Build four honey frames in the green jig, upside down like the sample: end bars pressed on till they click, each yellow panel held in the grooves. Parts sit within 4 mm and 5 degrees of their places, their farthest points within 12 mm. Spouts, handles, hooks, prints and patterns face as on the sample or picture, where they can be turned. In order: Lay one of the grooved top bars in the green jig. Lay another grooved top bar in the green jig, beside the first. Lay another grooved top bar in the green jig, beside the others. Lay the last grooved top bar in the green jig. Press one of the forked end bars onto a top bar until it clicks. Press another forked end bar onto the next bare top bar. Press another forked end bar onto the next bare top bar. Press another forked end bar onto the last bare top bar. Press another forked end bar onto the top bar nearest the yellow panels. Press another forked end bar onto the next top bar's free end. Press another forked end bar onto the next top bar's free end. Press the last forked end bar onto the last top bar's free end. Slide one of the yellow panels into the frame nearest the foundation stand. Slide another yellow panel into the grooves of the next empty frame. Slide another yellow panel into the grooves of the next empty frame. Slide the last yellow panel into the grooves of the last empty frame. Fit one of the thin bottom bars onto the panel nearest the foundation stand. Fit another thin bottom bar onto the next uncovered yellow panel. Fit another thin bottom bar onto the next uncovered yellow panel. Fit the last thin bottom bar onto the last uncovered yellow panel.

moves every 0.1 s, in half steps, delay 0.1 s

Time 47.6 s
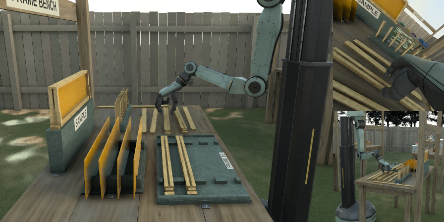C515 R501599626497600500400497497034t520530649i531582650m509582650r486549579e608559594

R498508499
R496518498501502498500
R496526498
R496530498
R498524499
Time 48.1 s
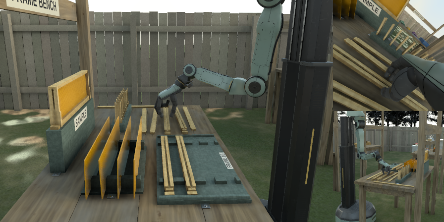C515 R500604625498600500400498498034t520530649i531582650m509582650r486549579e608559594

R500516500498500499500
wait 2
R500500500
hold
Rt500503500i500497500m500498500
Rt500506500i500494500m500495500
Rt500506500i500494500m500495500
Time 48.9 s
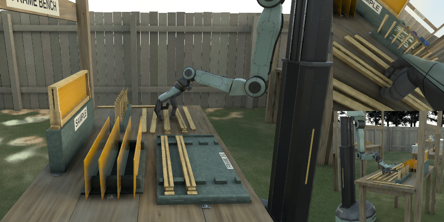C515 R500606625499600499400499498032t520530649i531582650m509581650r486549579e608558594

Rt500505500i500493500m500495500
Rt500501499i500498499m500499499
Rt500508498i499496499m499497499r500500499
Rt501515496i499494498m499495498r500500496
Rt501518495i499491497m499493497
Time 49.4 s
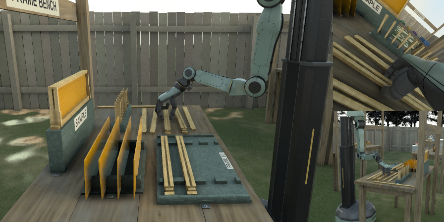C515 R500606625499600499400499498024t520534649i531576650m508577650r486549579e608559594

Rr500500496
Rt502517495i498490497m500492497r500500497
Rr500500497
Rr500501497
hold
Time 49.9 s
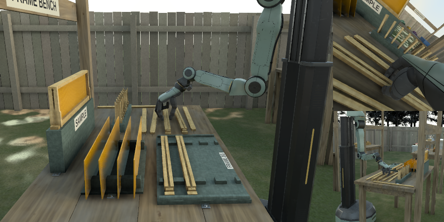C515 R500607625499600499400499498022t519536649i531576650m508577649r487549573e608559594

R500498500r500501497
R500488500
R501474498r500501497
R502458490
R506450477
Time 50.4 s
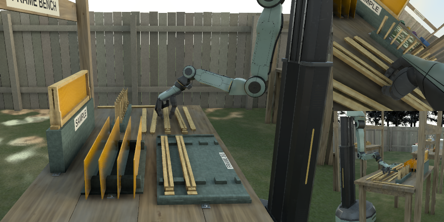C515 R500604625498600499400498498022t520536649i530576650m508577649r486550569e608558594

R513462449
R518480422
R523492407
R525496402
R526496400500498500500
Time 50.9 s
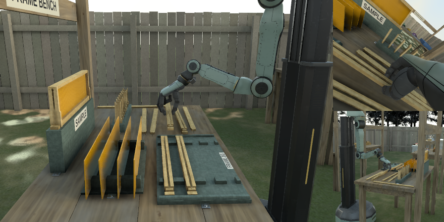C515 R504595609499600500400499498022t520536649i530576650m508577649r486551568e615559591

R524496399
R524498401
R524498399
R524496399
R524498399
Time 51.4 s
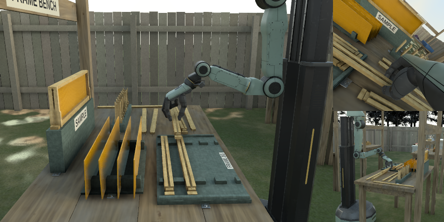C515 R511595581498600501400498498022t520536649i530576650m508577649r486551568e625558592

R524498399
R524498399
R524496401
R524498401
R524498399
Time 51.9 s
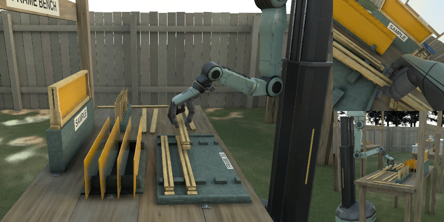C515 R517594552498600501400498498022t520536649i530576650m508577649r486551568e623558595

R524496399498498499500
R524496399
R524496399
R524496399
R524496401
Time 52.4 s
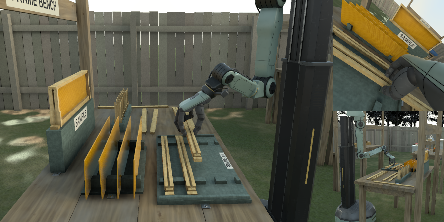C515 R524593524498600501400498497022t520536649i530576650m508577649r486551568e613559589

R524496399
R524498401
R520506413498498499500
R517514429
R511520457
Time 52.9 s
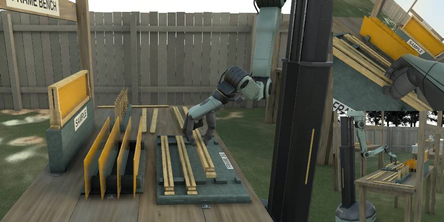C515 R531593497498600500400498497022t520536649i530576650m508577649r486551568e605557574

R504520482
R501512498
hold
R499500502498500499500
hold
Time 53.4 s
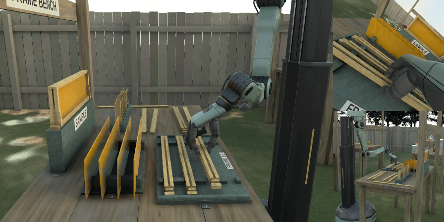C515 R532597491498600500400498497022t520536649i530576650m508577649r486551568e604556570

R500500500
R498506499499500502500
R497514497
R499520497
R498522499
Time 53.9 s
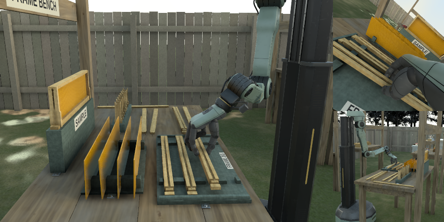C515 R532599490498600499400498497022t520536649i530576650m508577649r486551568e604556571

R500522500
R500516500
R500508500
hold
hold
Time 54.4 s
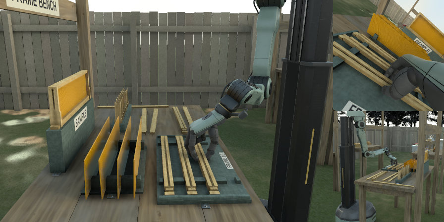C515 R532604490498600499400498497022t520536649i530576650m508576649r486551568e604556571

Rt501508498i500495499m500496499
R500498500t500501500i500499500m500499500
Rt500499500i500501500m500501500
R500498500
R500488500i500501500m500501500
R499474502t500499500i500501500m500501500
R498464508t500496500i500504500m500504500
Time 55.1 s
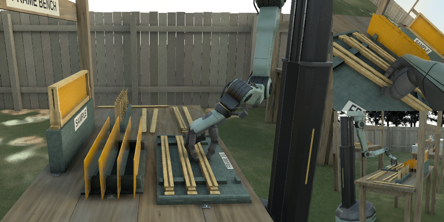C515 R532602490498600499400498497026t520533649i531578650m508578650r486551568e604556571

R493462519r500500501
R486476544t500498500i500503500r500498506
R478492567r500497508
R472500586r500498508
R468500598r500500506
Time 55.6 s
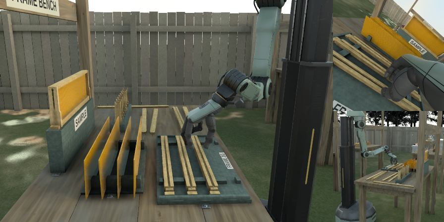C515 R529595499498600499400498497033t519530649i531582650m508582650r487548573e606557576

R469500602
R469500602
R469502602502498501500r500500501
R470502603
R474502605
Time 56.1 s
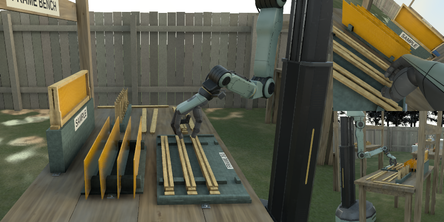C515 R520595527498600499400498496033t519530649i531582650m508582650r487548579e614559589

R478500605
R483502604
R486502603
R488502602502498501500
R491504601
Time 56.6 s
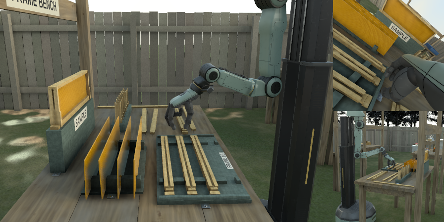C515 R514596557498600499400498495033t519530649i531582650m508582650r487548580e623558594

R495504603
R497504602
R502504602502500501500
R504506601
R507506600
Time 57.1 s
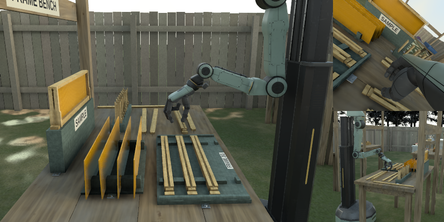C515 R513597586498600498400498494033t519530649i531582650m508582650r487548580e628558590

R509506601
R511504602503498499500
R512506604
R510506599
R509504590
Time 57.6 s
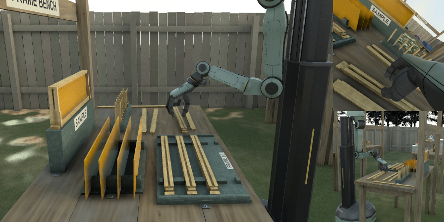C515 R516598614498600499400498492033t519530649i531582650m508582650r487548580e624558587

R508502570503500499500
R504502544
R502502521
R501500507
R500500500
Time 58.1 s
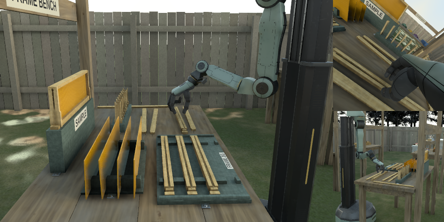C515 R518599631498600499400498492033t519530649i531582650m508582650r487548580e618559589

hold
hold
R498506499
R498512499
R498522499
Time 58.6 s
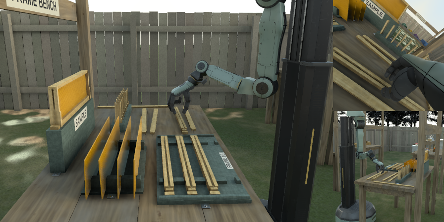C515 R518600631498600500400498492033t519530649i531582650m508582650r487548580e617559589

R499530497
R499528497
R500518500
R500510500
hold
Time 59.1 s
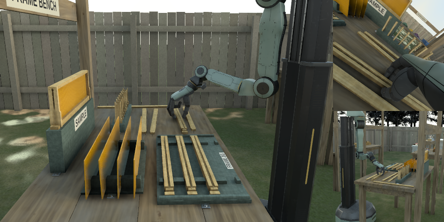C515 R517606630498600500400498492033t519530649i531582650m508582650r487548580e618559589

hold
Rt500501500i500498500
Rt500504500i500495500m500496500
Rt500505500i500493500m500495500
Rt500505500i500493500m500495500
Rt500501500i500498499m500495500
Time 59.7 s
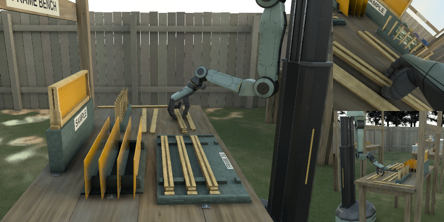C515 R517607630498600500400498492026t520533649i531578651m508579650r487548580e618559589

Rt500500499m500495500
Rt500505499i499495499m500499499
Rt501513497i499492499m499497498r500500497
Rt502519495i499490498m499495497r500500496
Rt502519495m500493497
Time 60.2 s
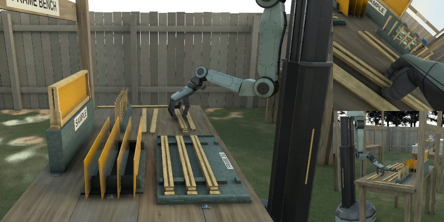C515 R517607630498600500400498492023t519533649i531575650m508576650r487548579e618559589

Ri499490497r500500497
Rr500500497
Ri498490497r500500497
Rr500501497
R500492500r500501497
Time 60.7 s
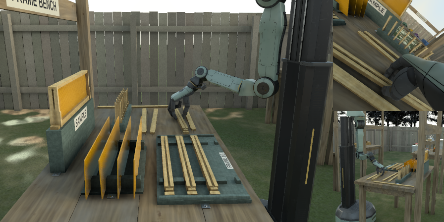C515 R517607630498600500400498493022t519534649i531575650m509576649r487548573e618559589

R500482500
R498466495r500501497
R497450483
R492452459
R488470431r500502499
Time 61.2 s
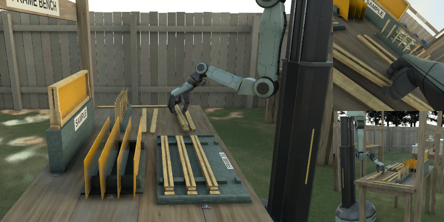C515 R517599629498600500400498493022t519534649i531575651m509576649r486550569e618559589

R485486412
R481492401
R483496398499500502500
R483496398
R483494398
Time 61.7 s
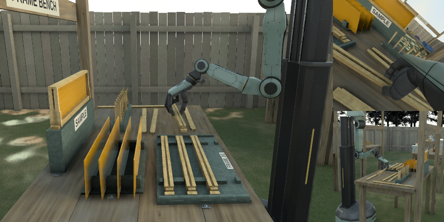C515 R513595605498600501400498493022t519534649i531575651m509576649r486552568e624558588

R483494398498502499500
R488496396
R495496396
R501494397
R508494396
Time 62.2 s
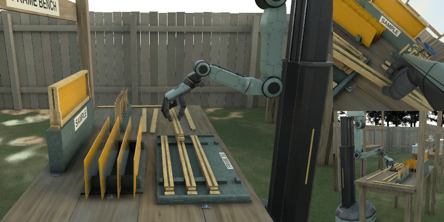C515 R509593576498600501400499494022t519534649i531575651m509576649r486552568e623559592

R514496397497500501500
R520498399
R528498401
R534498401498500499500
R542498405
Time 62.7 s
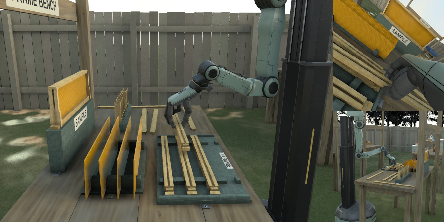C515 R514592547498600500400498494022t519534649i531575651m509576649r486552568e618559592

R546498409498500499500
R552498411
R555500413
R559500415
R559500415498502499500
